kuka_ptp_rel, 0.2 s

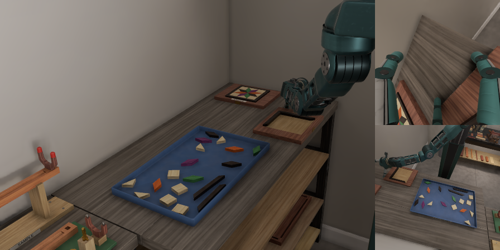R joints 54 44 43 -78 -36 -97, 390 -623 44, 1 -65 -76, 0 76 -65, 148, tips 0 -85 152, 72 42 152, -72 42 152. Torso joints 664. Base. Camera -192 1090 791, 53 -73 -43, -82 -57 -5

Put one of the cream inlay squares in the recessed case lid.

PTP_REL {A1 -1.46, A2 -3.16, A3 6.19, A4 3.41, A5 -2.16, A6 -4.24}
